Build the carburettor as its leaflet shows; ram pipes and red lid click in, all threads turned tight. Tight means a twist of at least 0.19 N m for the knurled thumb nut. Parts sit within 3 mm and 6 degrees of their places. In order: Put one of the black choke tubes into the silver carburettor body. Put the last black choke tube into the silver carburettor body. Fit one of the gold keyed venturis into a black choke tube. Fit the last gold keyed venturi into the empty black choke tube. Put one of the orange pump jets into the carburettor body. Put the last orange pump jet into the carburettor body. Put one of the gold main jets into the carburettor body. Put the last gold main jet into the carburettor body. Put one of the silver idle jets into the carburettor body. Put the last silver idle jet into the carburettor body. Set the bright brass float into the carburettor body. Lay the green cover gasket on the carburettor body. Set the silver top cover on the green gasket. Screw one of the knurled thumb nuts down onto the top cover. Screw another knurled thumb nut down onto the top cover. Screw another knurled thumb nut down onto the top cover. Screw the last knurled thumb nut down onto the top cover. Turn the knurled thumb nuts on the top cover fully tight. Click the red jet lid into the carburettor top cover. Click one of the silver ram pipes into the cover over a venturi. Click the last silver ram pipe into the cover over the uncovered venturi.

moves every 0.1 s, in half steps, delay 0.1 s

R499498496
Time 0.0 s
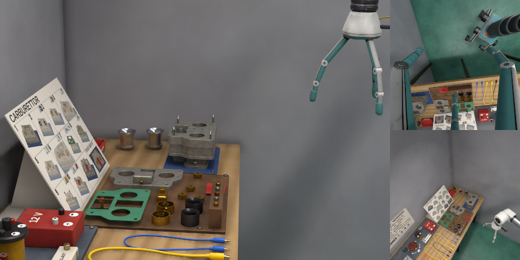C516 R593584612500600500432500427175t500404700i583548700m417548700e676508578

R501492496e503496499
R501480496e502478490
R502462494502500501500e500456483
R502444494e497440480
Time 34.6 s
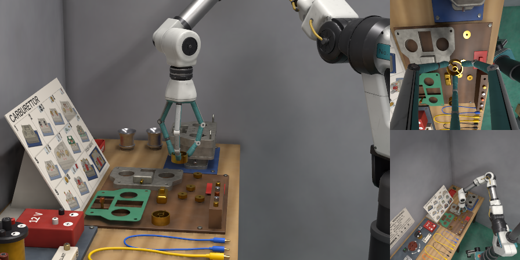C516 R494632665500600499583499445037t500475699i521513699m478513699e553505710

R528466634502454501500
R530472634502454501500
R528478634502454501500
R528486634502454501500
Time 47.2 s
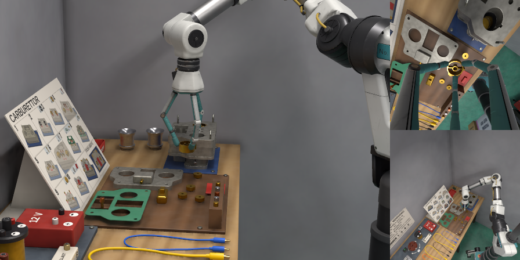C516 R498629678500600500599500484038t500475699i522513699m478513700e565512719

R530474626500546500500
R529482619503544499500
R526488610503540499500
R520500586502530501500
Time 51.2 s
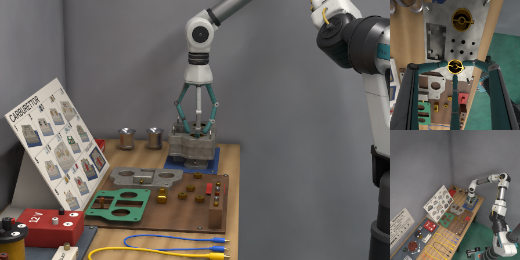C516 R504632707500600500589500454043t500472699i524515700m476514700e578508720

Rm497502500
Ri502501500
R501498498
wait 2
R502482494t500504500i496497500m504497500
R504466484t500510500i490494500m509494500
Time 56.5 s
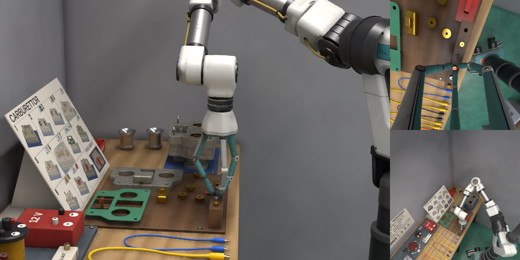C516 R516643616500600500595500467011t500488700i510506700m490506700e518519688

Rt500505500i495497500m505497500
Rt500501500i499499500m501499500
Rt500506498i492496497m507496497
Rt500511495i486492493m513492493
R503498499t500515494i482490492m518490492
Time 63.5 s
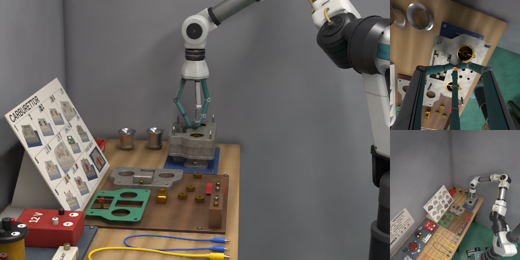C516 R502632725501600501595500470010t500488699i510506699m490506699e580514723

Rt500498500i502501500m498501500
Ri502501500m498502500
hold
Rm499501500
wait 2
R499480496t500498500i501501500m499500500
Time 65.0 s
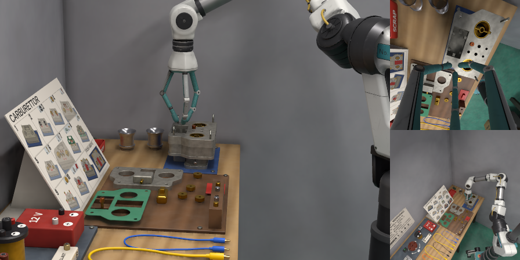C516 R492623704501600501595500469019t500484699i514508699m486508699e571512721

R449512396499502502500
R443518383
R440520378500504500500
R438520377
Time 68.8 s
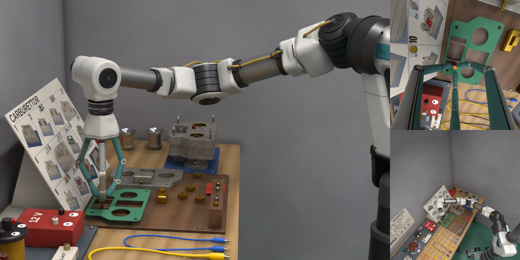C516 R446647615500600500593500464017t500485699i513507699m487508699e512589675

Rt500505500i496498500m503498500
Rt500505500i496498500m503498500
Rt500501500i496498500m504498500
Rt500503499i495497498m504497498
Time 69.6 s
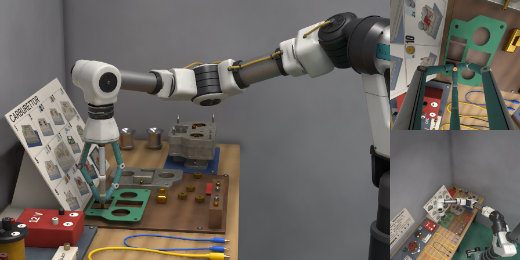C516 R446647615500600500593500464006t500492698i509504699m491506699e512589675

R509448512t500511496
R518452526i483492492
R533462555e518466560
R546470579
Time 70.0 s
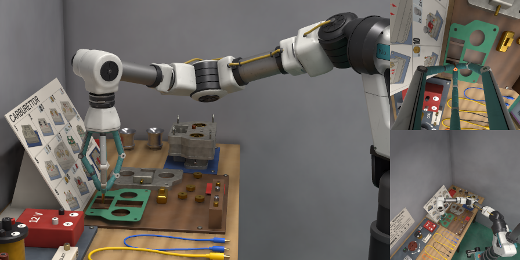C516 R448640618500600500593500463006t500492698i509504699m491506699e512585680

R556472597
R561474606
R563472608
R564474611501502498500
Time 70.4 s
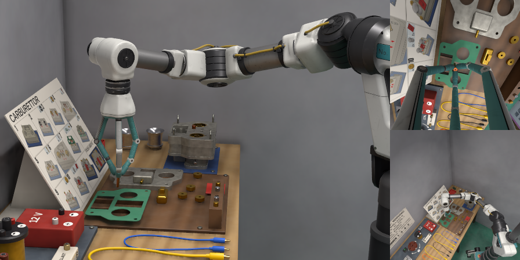C516 R457635635499600500593501463006t500492698i509504699m491506699e523576699

R564472611
R565472609
R565472609
R565470609i483493493m517490492
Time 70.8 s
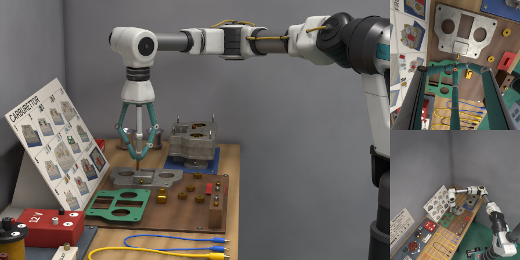C516 R468631655500600500593501463006t500492698i508504699m491506699e537554715

R563470608e590322533
R563470608e592354521
R562472610
R563474613
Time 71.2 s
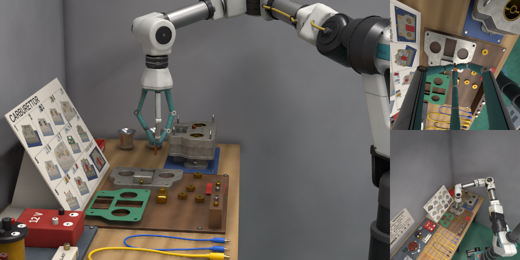C516 R479627674500600500593500463006t500492698i508505699m491506699e554526720

R563474613
R564474611
R564478611
R565480609
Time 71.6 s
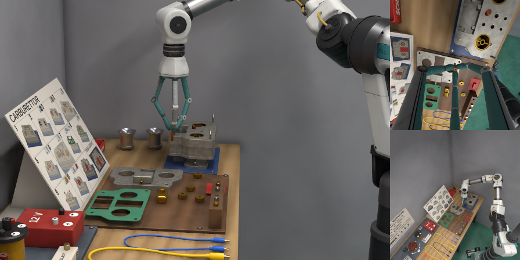C516 R490623694500600500593500463006t500492698i508505699m491506699e570513721

R561486606501500498500
R555490595
R543500573
R529508549
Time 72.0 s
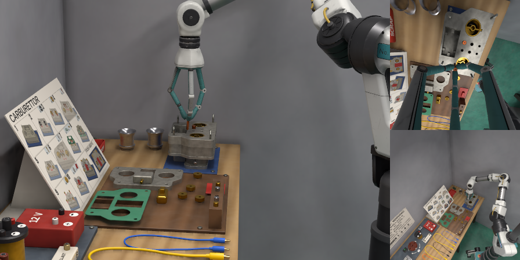C516 R500621712500600500593500463006t500492698i508505699m491506699e582510721

R516508525
hold
Rt500510497i482493493
R501498496
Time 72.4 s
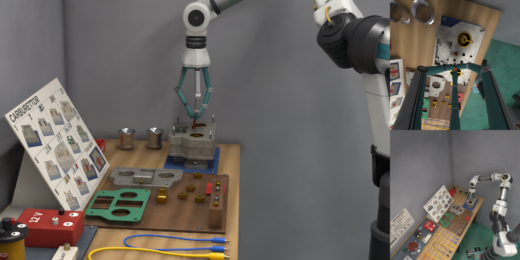C516 R503622717501600500593499463006t500492698i508505699m491506699e584510722

hold
hold
hold
R499498496
Re495516507
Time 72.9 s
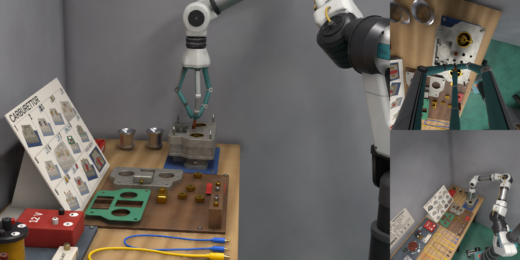C516 R503622717501600500593500463006t500492699i508505699m490505699e584510721

R499498496
Ri483492493m518491492
hold
hold
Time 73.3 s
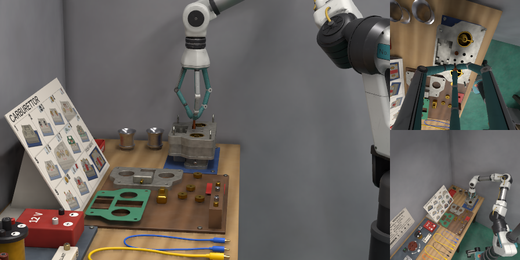C516 R502622717500600500593500463006t500492699i508505699m491506699e584511722

hold
R501498498
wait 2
R499498508498500499500
R496500518497500497500
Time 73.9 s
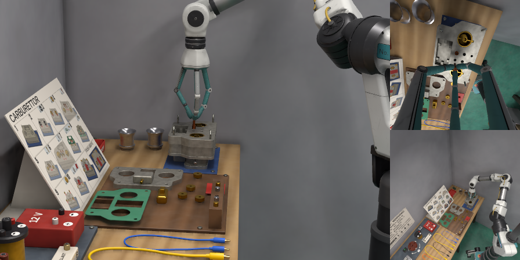C516 R502622717501600500593499463006t500492699i508505699m491506699e584511722

R496502518497500497500
R498506510
R500512500
R503516497
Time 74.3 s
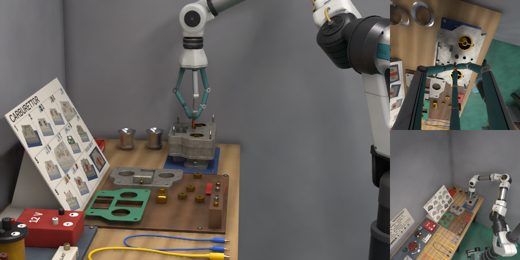C516 R502624719502600498593497463006t500492699i508505699m491506699e582513723

R501514496
hold
hold
hold
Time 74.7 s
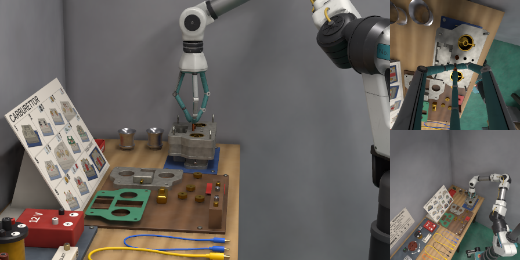C516 R502626719502600498593497463006t500492699i508505699m491506699e581513723

hold
hold
R503496499m519492492
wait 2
R503498499
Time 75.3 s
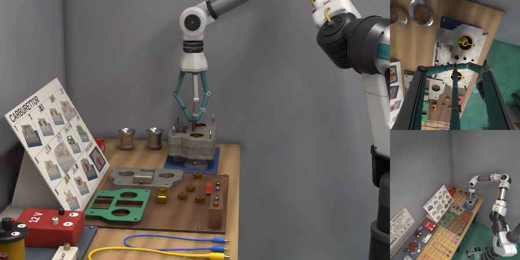C516 R502626719502600498593497463006t500492699i508505699m491506699e582513723

hold
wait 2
R501510498
R501522498
R501532498
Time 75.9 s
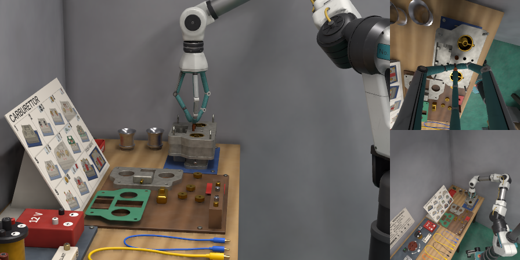C516 R502627719502600498593497463006t500492699i508505699m491506699e581514723

R501532498t500507497i486494494m513493494
R503522499t500502499i495498498m505497498
Rt500499500i501500500m499500500
Rt500499500i501501500m499501500
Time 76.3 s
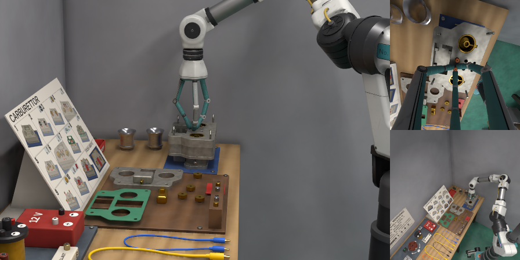C516 R502632719502600498593497463008t500491699i509505699m490506699e579515724

Rt500498500i502501500m499501500
Rt500498500i502501500m499501500
Rt500498500i502501500
hold
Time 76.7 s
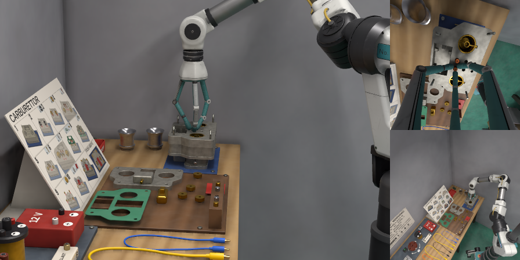C516 R502632719502600498593497463012t500489699i511506699m488508699e579515724

hold
hold
R503480492t500499500i502501500
R504464482500502500500
R507458458500506500500t500497500m499500500
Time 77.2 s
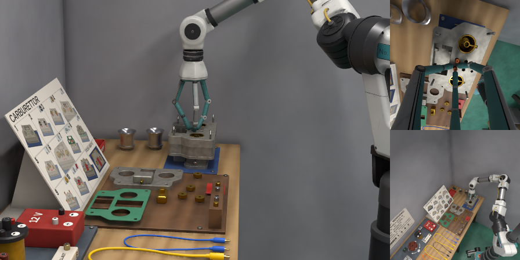C516 R502631719502600498593497463015t500487699i513508699m488508699e580514723

R513464430500512500500
R519474402500516500500m498500500
R521480384502520501500t500499500e491480490
R523490372502520501500
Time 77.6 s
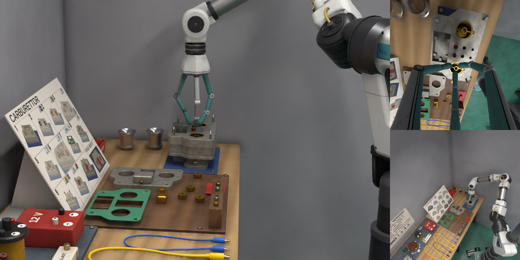C516 R504625707502600499590498456018t500485699i514508699m487508699e581509721

R522496370500520500500
R524506370500520500500t500499500
R524512370500522500500
R524518370500522500500
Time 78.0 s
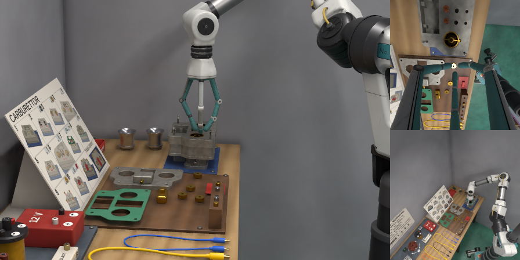C516 R508625684501600500584499445019t500484699i514508699m486508699e574506718

R524518370497522501500
R524518370497522501500e429534495
R524518370499522502500
R524518370500520500500
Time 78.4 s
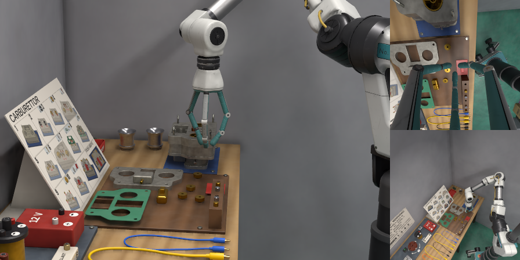C516 R511629662501600500576499435019t500483699i514508699m486508699e561510717

R523518372500520500500
R522518380500520500500
R521518395499518502500
R516522423499514502500
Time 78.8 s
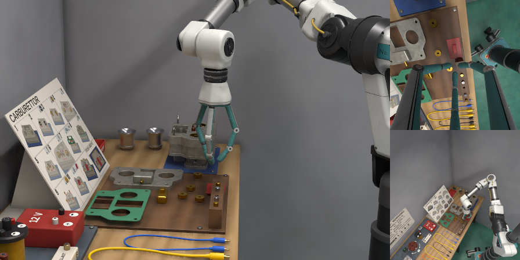C516 R515632640501600500567500426019t500483699i514508699m486508699e544529716

R510526450
R505520474500504500500
R502508488500502500500
R502500494
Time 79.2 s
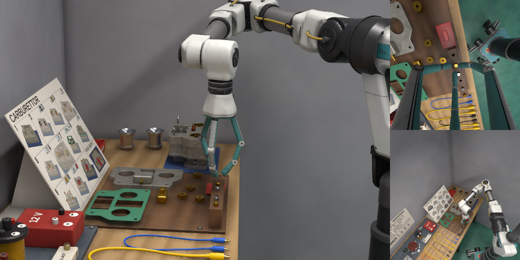C516 R516636632500600500564500423019t500483699i514508699m486508699e539547716

hold
hold
hold
hold
R505498493
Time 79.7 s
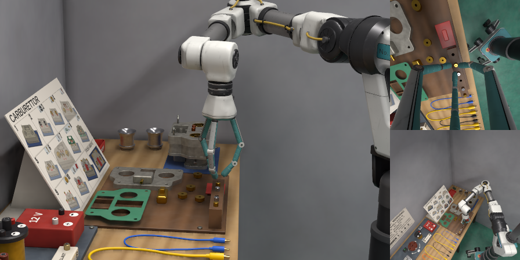C516 R516637632500600500563500423019t500483699i514508699m486508699e539547716

hold
hold
R502500494
hold
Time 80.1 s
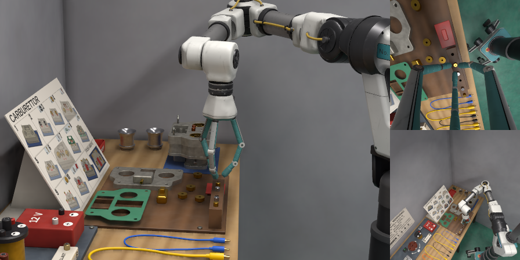C516 R517637632500600500563500423019t500483699i514508699m486508699e539548716

hold
hold
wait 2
R503508497
R503520497
